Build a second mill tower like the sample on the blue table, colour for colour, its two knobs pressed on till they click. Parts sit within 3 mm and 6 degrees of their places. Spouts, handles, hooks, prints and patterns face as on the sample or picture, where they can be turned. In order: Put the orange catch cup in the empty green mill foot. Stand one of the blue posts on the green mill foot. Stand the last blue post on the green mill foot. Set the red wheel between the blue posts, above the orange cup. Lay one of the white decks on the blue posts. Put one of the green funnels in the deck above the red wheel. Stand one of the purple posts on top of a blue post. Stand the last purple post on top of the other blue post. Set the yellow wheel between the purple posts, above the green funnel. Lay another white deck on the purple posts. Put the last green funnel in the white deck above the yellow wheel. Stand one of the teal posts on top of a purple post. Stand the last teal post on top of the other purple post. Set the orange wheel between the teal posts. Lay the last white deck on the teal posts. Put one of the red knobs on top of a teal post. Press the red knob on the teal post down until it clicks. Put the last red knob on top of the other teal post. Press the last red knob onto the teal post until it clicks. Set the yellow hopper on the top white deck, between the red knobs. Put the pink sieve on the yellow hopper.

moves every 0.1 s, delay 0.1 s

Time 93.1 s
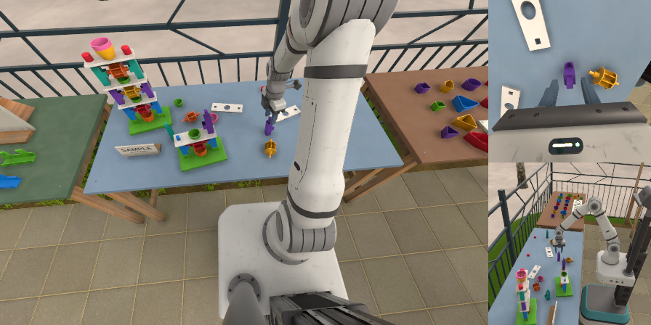C562 R529657386500600501538501408042e533531321

R500521499500500500472
R500512500
R500505500
R500501500
hold
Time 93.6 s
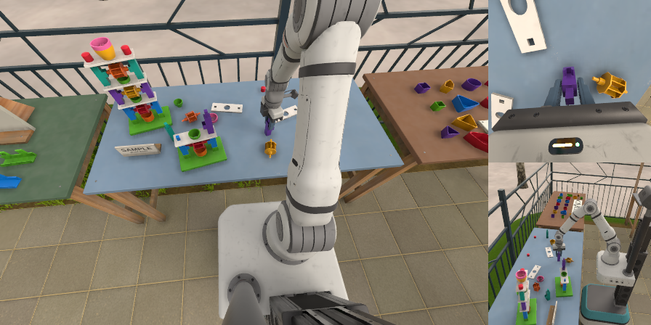C562 R529666385500600501538500408024e533535327

hold
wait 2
R500492500
R498481501
R490469503
R480462505
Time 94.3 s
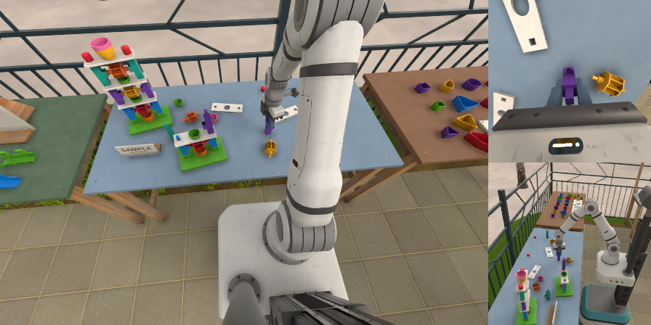C562 R529663385500600501538501408023e533534325

R468462507500501500500
R459465508
R452471506
R450474505500501501500
R448476502500502501500
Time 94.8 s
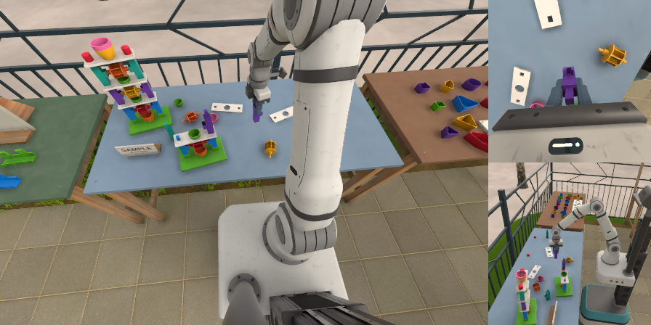C562 R511645389501600501537501407023e526529316

R448478500
R447479496500501500500
R448480492
R449480486500501501500
R450480482
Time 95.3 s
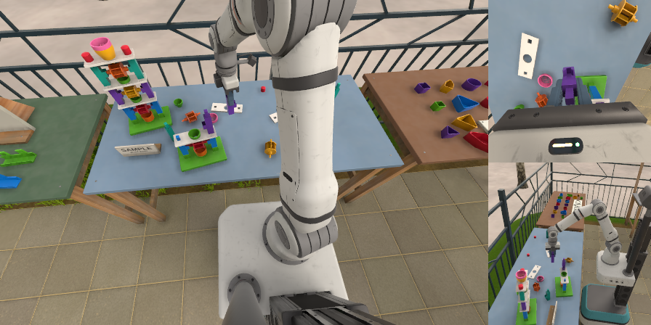C562 R484633387501600501535501406023e516529313

R453480476499501500500
R454481472499502500500
R457482468
R459483465500501501500
R461485461500501501500
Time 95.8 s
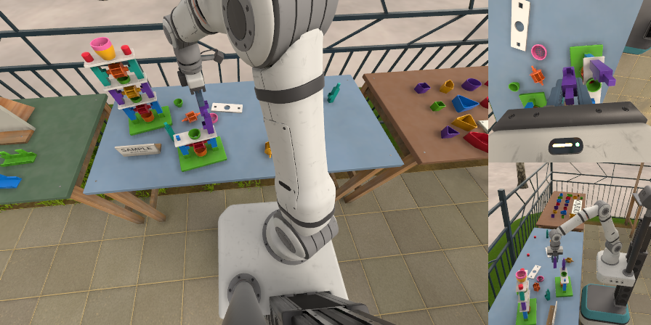C562 R459623374500600501533501405023e509527305

R464487460
R468492461
R473498465
R482504476
R491508487500501500500
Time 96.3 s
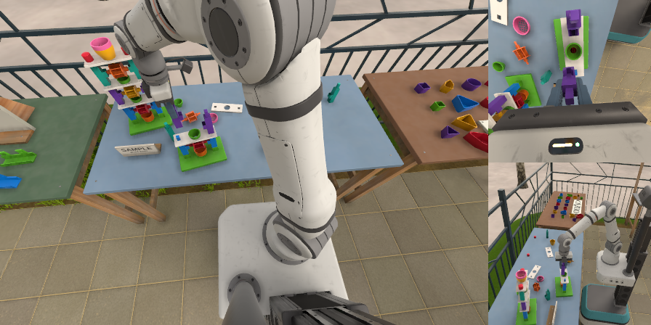C562 R441618354500600501532501405023e505525296

R497507495
hold
hold
hold
R501505500
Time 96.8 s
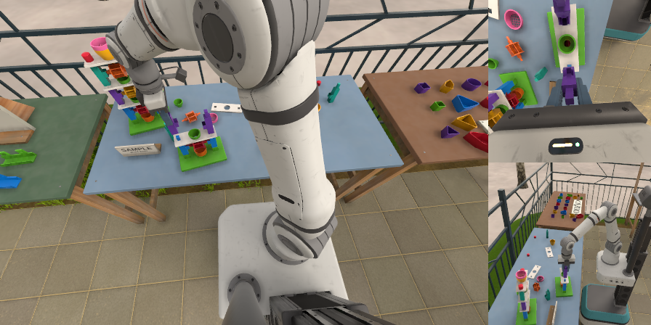C562 R439620351500600501531501405023e504525295

R500511500
R500514500
R500514500
R501512500500499500500
R500510500
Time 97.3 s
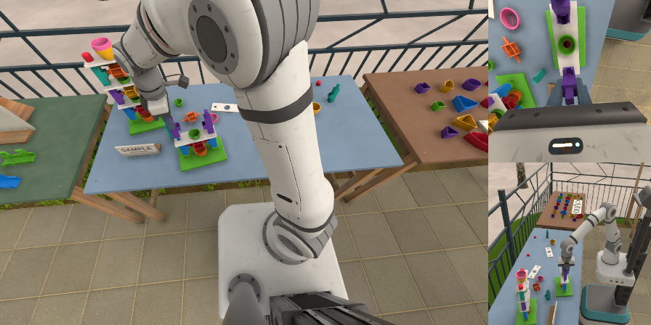C562 R439626351500600501531501405023e503526296

R500509500
R500508500
R500506500
hold
hold
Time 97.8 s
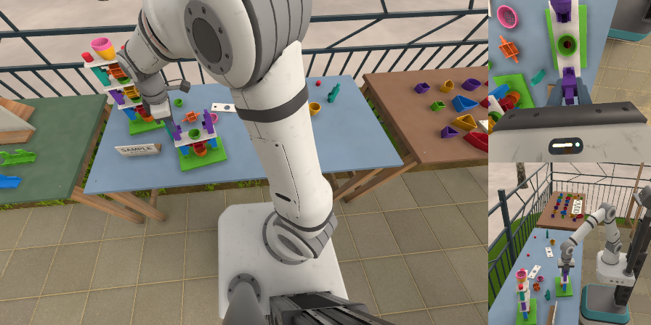C562 R439629351499600501532501405023e502527297

R500507500
R500510500
R500512500
R500511500
hold
hold
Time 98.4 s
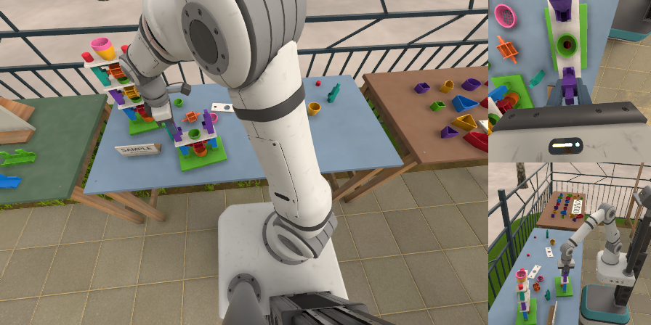C562 R439632351499600501532501405023e500527298

R501504500
R501502500500500500513
R500501500
hold
R500500500
R501498500
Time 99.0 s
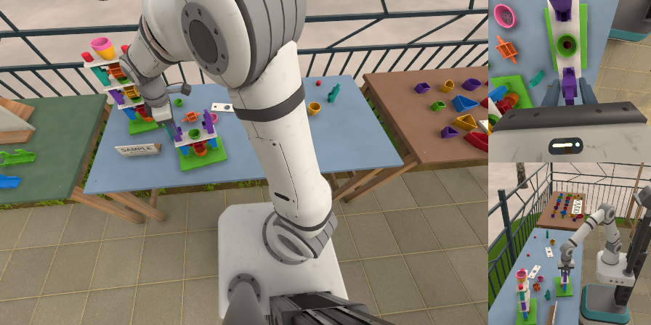C562 R439632351500600501532501405036e501527298

R500492500
R500484500
R500477499
R501473500
R501469500
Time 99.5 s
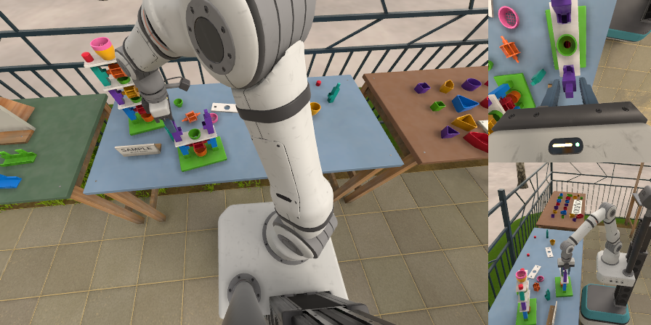C562 R439626351500600501532501405036e503526296

R504467501500501499522
R516466502500502498500
R530470503500504497500
R544480505501505496500
R551491506502506495500
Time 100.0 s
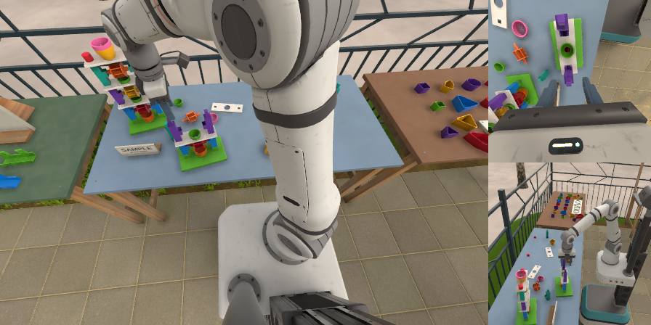C562 R446610351502600501529500404052e510522292

R555502506501506494500
R555508506501507493500
R554514506501507493500
R553518505501507493500
R552522505501506493500
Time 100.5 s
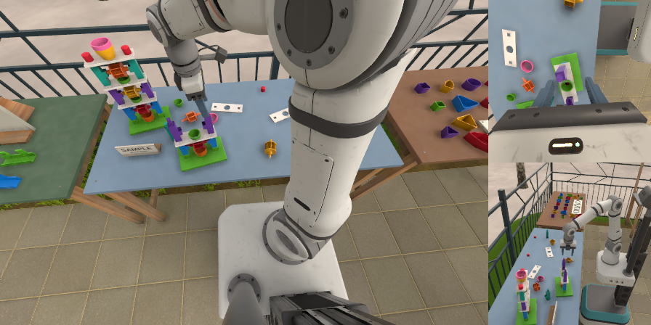C562 R473611355512599503518500402058e521519286

R550524505501506493500
R548527505501507494500
R547529505501507494500
R546531504500507493500
R544533504500506493500
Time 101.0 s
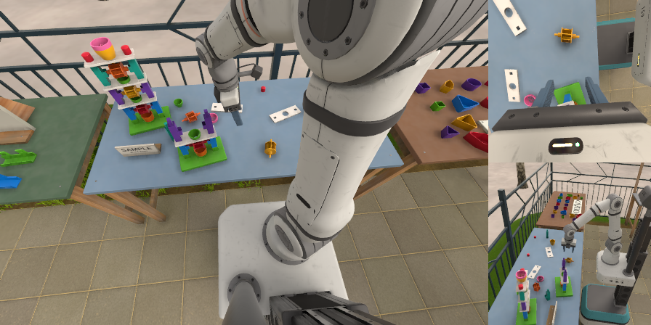C562 R499624358523597502505501400058e525518288

R542535504500506493500
R540537504500506494500
R536541504500507494500
R532543503500506494500
R525541502500504496500
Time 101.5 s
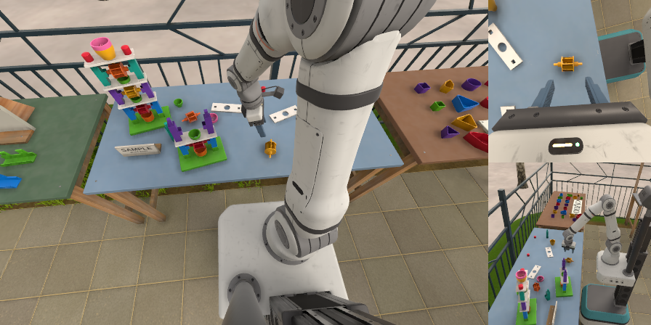C562 R521643360534594498494500400058e524522300

R517537501500502498500
R509528500
R503518500
R500508500
R500502500
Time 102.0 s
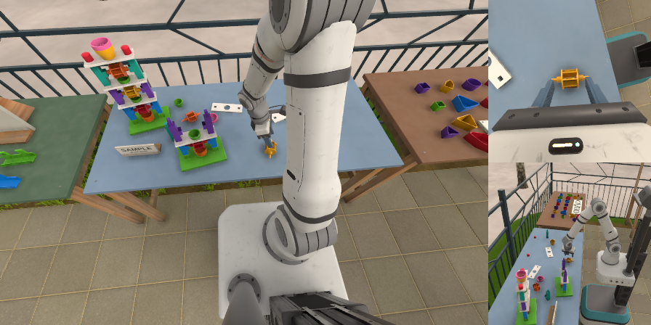C562 R529660360537593496489500401058e522528314

hold
hold
R500505500
R500512500501500499500
R500519500
R500521500
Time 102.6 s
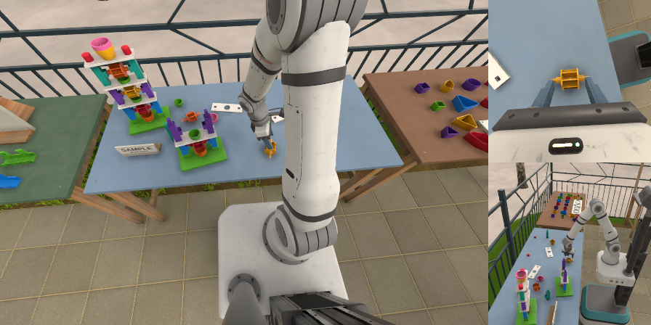C562 R529663361538593497490501401058e521530316

R500519500500501500500
R500515500500501500475
R500509500
R500505500
hold
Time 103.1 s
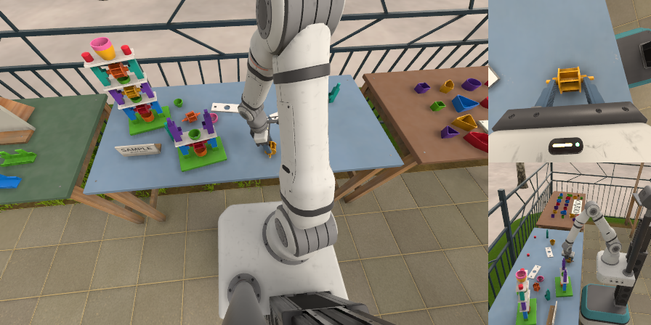C562 R529672361538592496489501401045e519534323

hold
hold
R500500500500500500492
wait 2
R500492499
R499482498500500501500
R496468494501503503500
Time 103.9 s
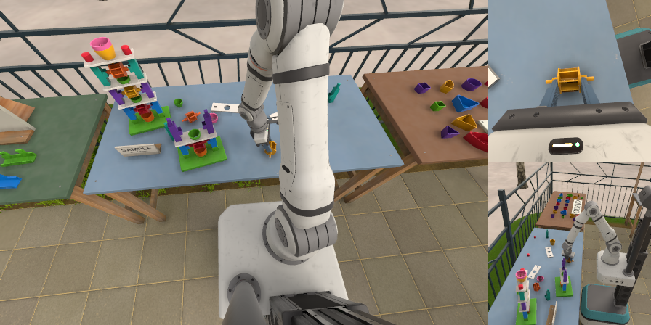C562 R529671360538592496489501401039e519534322

R491459490501507504500
R485456484501511507500
R480459481502514510500
R477461479503516511500
R475462478503516511500
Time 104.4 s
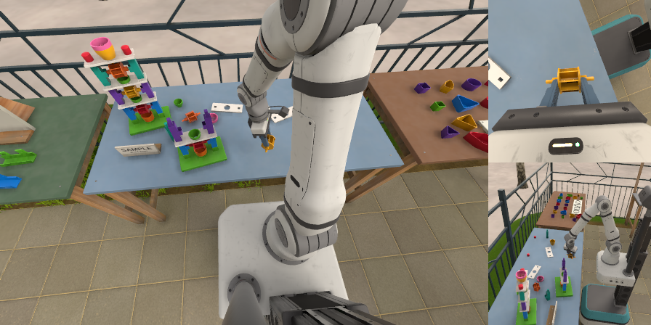C562 R523652354528596494475502403039e525523303

R472464479503516510500
R471465480504516510500
R469466482505517510500
R467466483506516510500
R465467485506516510500
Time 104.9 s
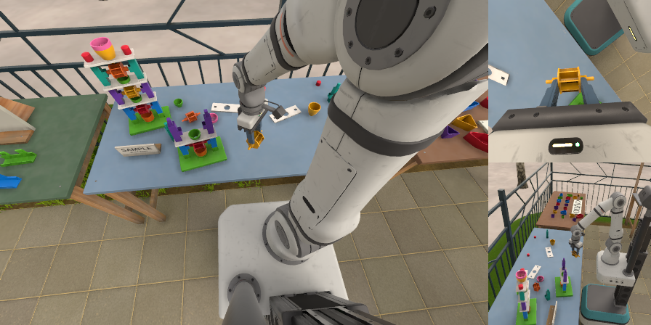C562 R509633344508600497448502415039e532516278

R463468488507516509500
R461469493507517509500
R459470498508517508500
R457473504508516508500
R456476509509516507500
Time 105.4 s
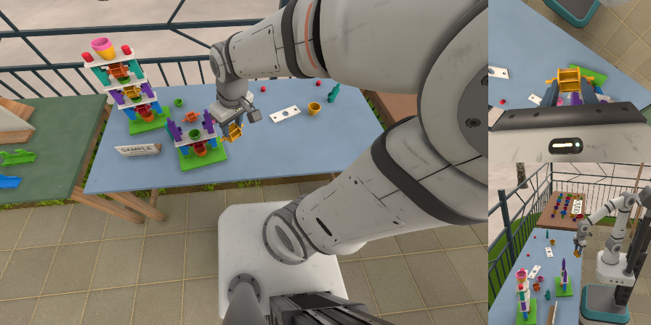C562 R489616338493599510425501434039e539516264

R456481515509516507500
R456485520510516506500
R456492524510515506500
R457500526509514505500
R464512524507511504500
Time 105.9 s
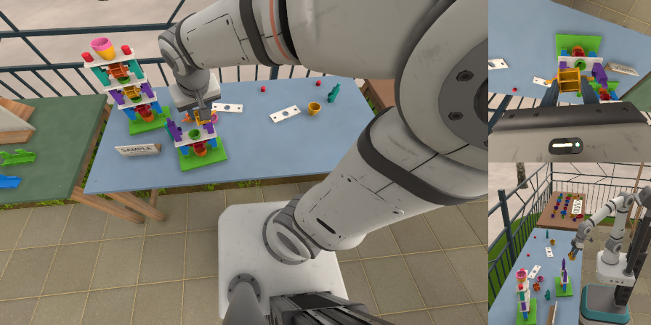C562 R466606346487595529409501458039e535516269

R473521520505507502500
R485522512
R494518505
R499509501
R501503500
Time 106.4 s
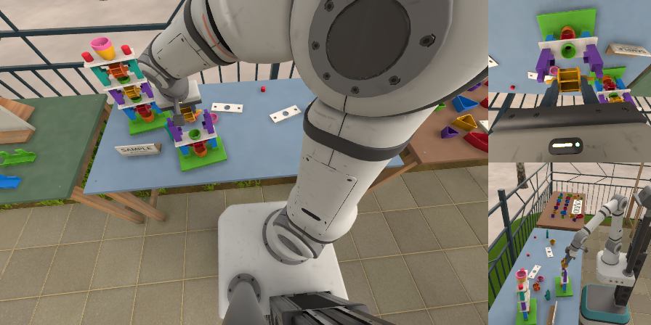C562 R454615354488592537405500469039e523517279

R501500500
hold
R500501500
R500506500
R500512500500501500500
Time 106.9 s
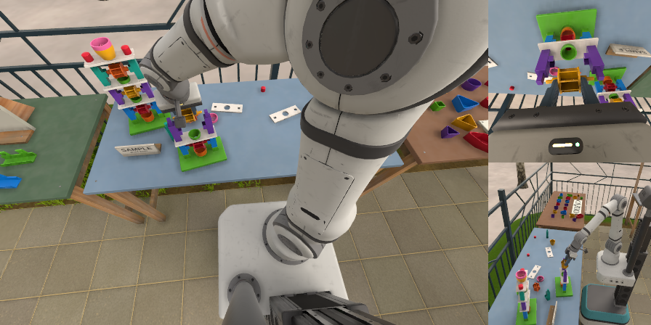C562 R454616354488592537405500468039e523517279

R500515500
R500516500
R500517499
R500517500
R500516500
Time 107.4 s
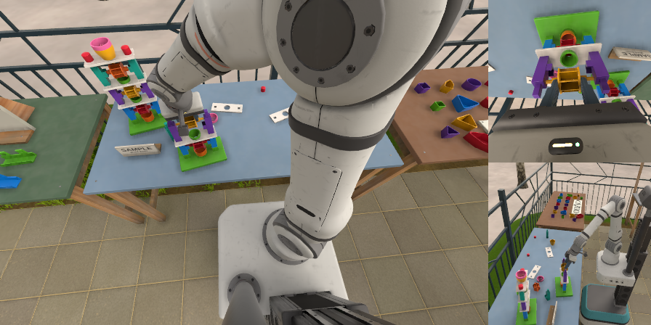C562 R454625354488592537405500469039e520518282

R500516500
R500515500
R500513499
R500508499
hold
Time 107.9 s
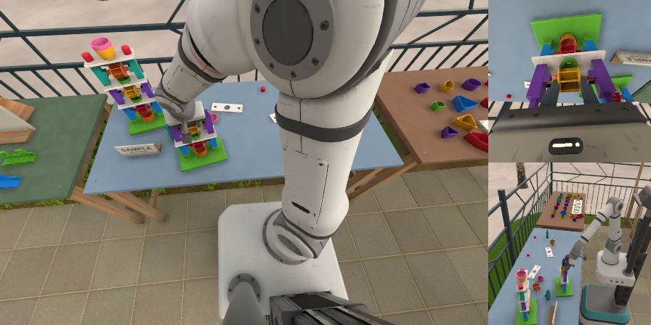C562 R454632354488592537405500469039e516519285

R500499500
hold
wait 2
R500500500500500500513
hold
hold
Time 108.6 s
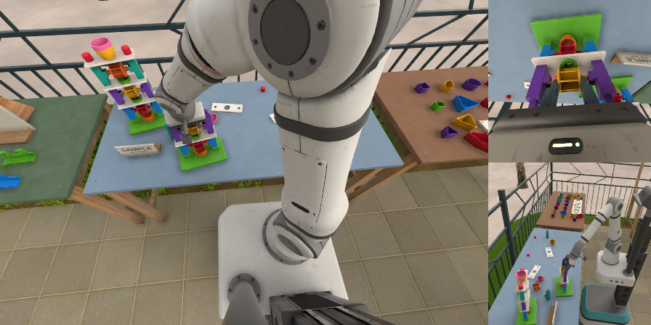C562 R454632354488592537405500469044e515520286

hold
R500495500
R500487500
R501476501499497500522
R502466503498493499500
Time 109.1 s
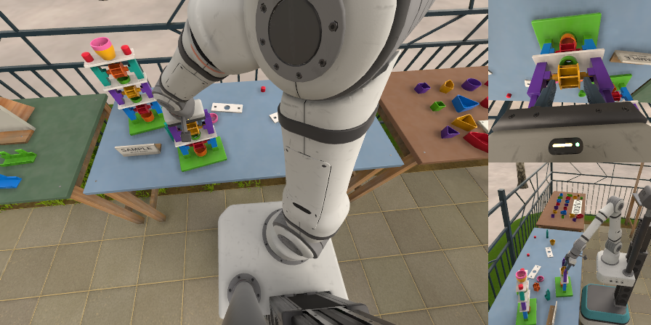C562 R454629354488592537405500469052e517519285

R504464509497489499500
R507470515496486498500
R510484523495484497500
R513499529495482497500
R515511531495482497500
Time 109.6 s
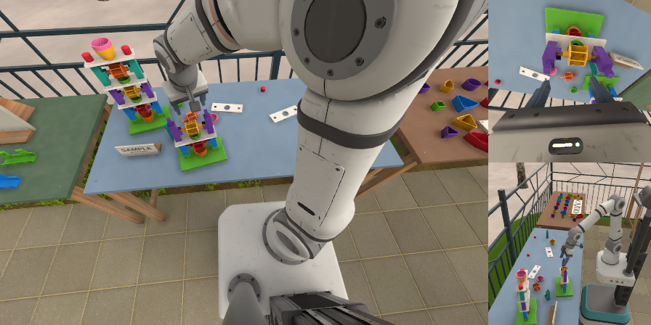C562 R457615362484595527415500448074e522518283

R515517530495482496500
R514520529496482495500
R514523529496482496500
R515524528496482496500
R515524527497482495500
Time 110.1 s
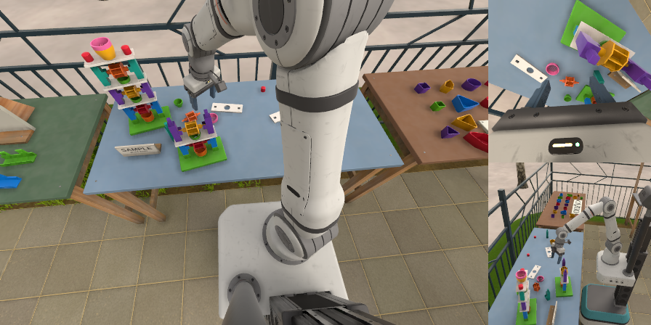C562 R465625378484598513436500423074e517522298

R514523527497482494500
R514523527498482495500
R514524527498482495500
R514525527498482494500
R514526527498482494500
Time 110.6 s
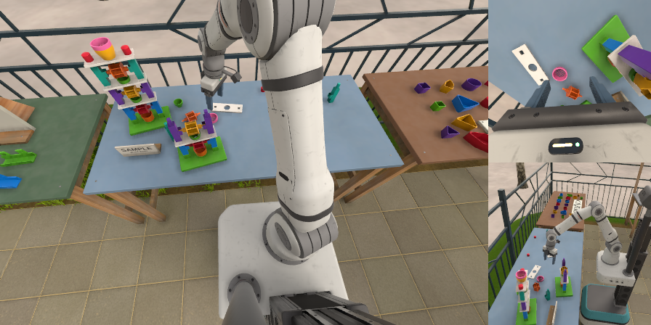C562 R472638392491599504464500407074e513531316

R514527526499482494500
R513528525500484495500
R512530522500488496500
R509528517500493497500
R505521510
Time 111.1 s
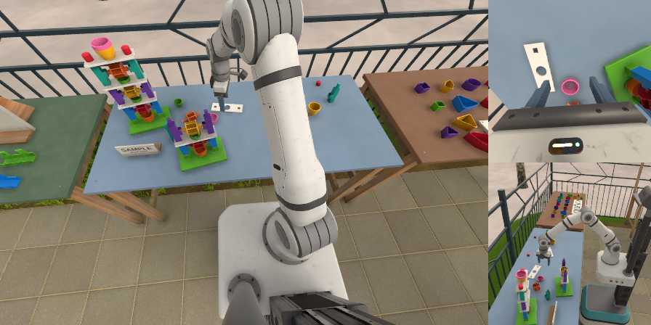C562 R479653405499600501491500400074e510543331

R501511504
R501504501
hold
R500500499
hold
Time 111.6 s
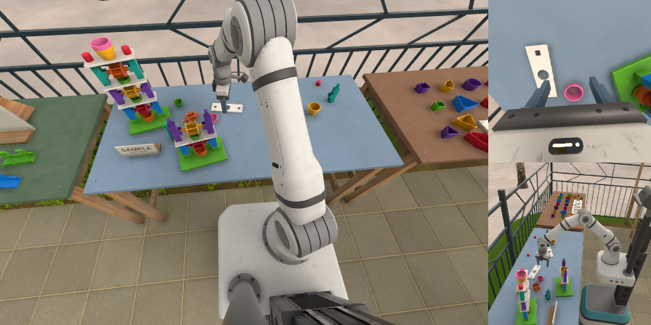C562 R480657407500600501492501400074e509547335

hold
B501500500
B507500500
B517500500
B528500499
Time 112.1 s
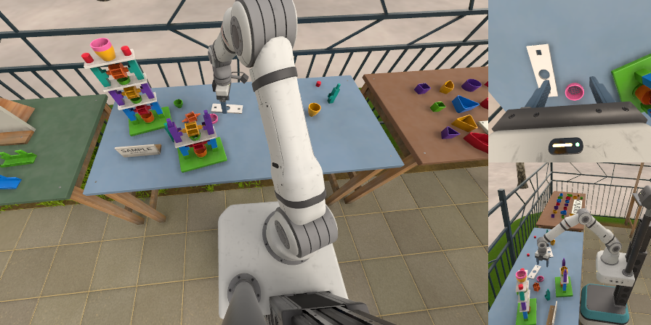C562 R480657407500600501492501400074e509547334

B535500499
B536500499
B531500499
B523500499
hold
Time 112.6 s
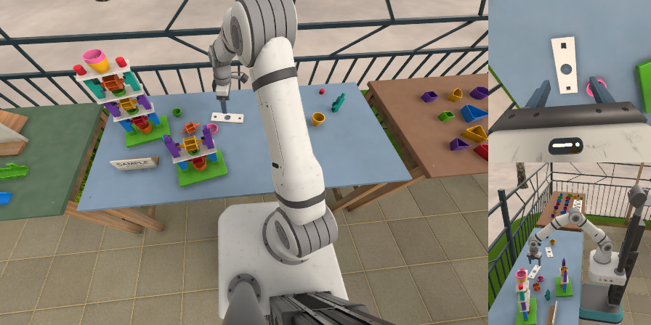C562 R480657406500600501492501400074e509547333

hold
hold
hold
hold
hold
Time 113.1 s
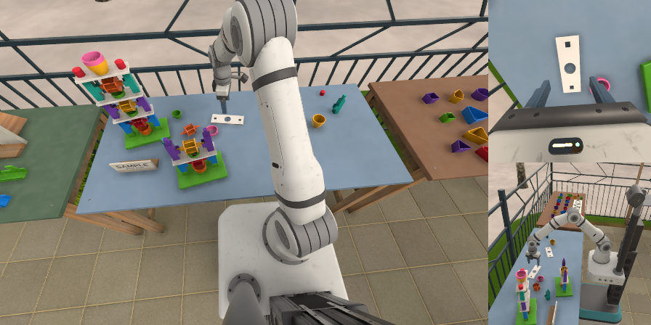C562 R480657407500600501492501400074e509547335

R500505500 B500500500
R500512500
R500518499
R500520499
R500518499
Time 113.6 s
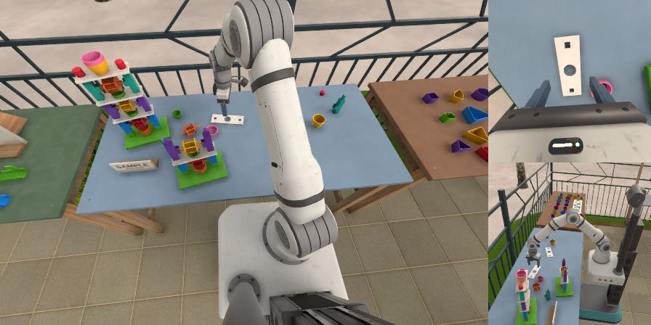C562 R480663406500600501492501400074e508549336

R500512500
R500505500
hold
R500500500
hold
R500501499
R500507500
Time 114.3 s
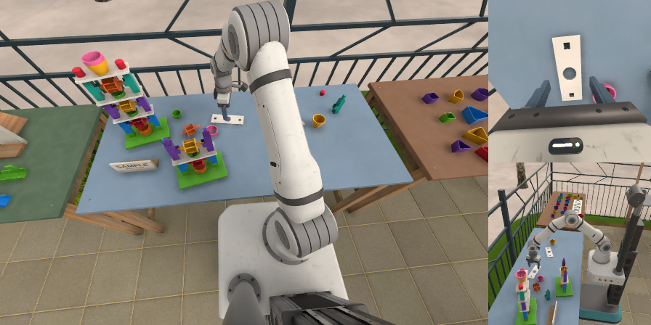C562 R480667406500600501492501400074e507551338

R500515500
R500522500500499501500
R500525500
R500522500
R500515500500500500475
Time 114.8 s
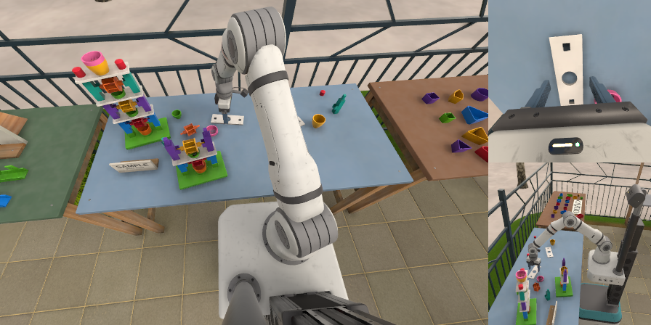C562 R480676406499600501493501400074e506555342

R500508499
R500503500
R500501500
hold
hold
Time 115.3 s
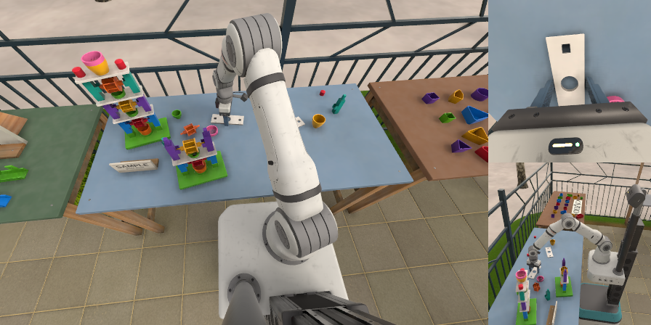C562 R480680407499600501493501400056e506558343

hold
R500500500500500500492
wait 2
R500492500
R500482499
R498468495500499500500
R496459490500497500500
